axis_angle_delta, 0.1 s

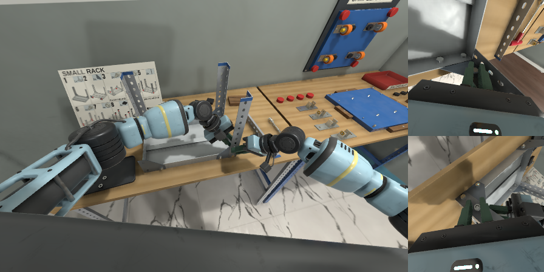R 510 -96 75, 25 66 -71, -22 75 62, 18. L 544 -81 79, -5 -65 -76, 24 -74 63, 12. Base. Head 5 49. Camera 142 6 575, 66 5 -75, 8 -100 0

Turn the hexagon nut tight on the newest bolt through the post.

right position: 0.0 0.2 0.0; rotation: -0.96 -0.29 0.00 21.0; gripper: 2.7
left position: 0.0 0.1 0.0; rotation: -0.63 0.74 -0.24 0.1; gripper: 0.0
base: 0.0 0.0 0.0
head: 0.1 0.0
